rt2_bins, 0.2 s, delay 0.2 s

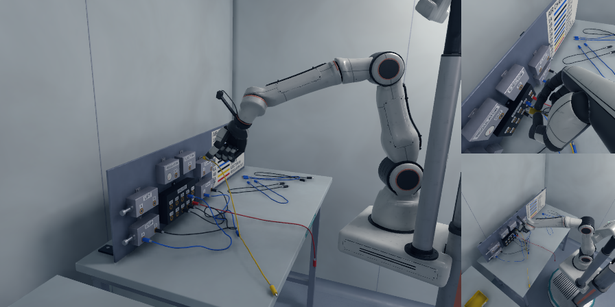R 641 330 1109, 36 57 -74, 50 -78 -36, 0, tips 23 52 155, 29 77 157, 10 64 88, -14 61 79, -31 59 72. Base. Camera -225 1230 1471, 62 -74 -26, -77 -64 1

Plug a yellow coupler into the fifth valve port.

0 139 116 90 129 136 114 254 128 128 128 128 128 128 128 128 128 128 128 128 128 128 128 128 128 128
